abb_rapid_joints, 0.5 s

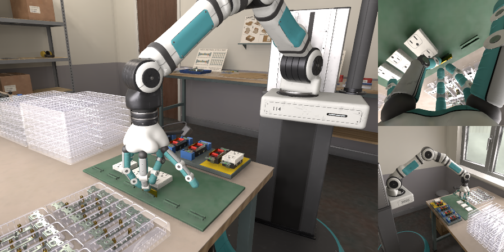R joints 26 47 80 0 53 -16, 630 -271 789, 0 0 -100, 99 -17 0, 17, tips 0 -12 147, 112 -37 129, 11 15 147, -11 14 147, -112 -37 129. Torso joints 573. Base. Camera 1071 61 1103, -85 -43 -30, -45 89 0
MoveAbsJ [25.6,46.8,80.1,0.3,53.1,-16.2], vmax, fine, tool0;
g_MoveTo 16.7;
Set_thumb [0.0,-12.3,146.8];
Set_index [112.1,-36.6,129.3];
Set_middle [11.2,15.2,147.0];
Set_ring [-10.8,14.3,147.0];
Set_little [-111.9,-36.6,129.3];
Set_torso [573.1];
Set_base [0.0,0.0,0.0];

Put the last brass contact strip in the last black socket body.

MoveAbsJ [25.5,47.9,80.2,0.3,51.9,-16.2], vmax, fine, tool0;
Set_thumb [0.0,-13.1,147.0];
Set_index [111.5,-36.4,129.7];
Set_middle [11.1,15.2,147.0];
Set_ring [-10.9,14.2,147.1];
Set_little [-111.8,-36.7,129.4];
Set_base [0.1,0.0,0.0];
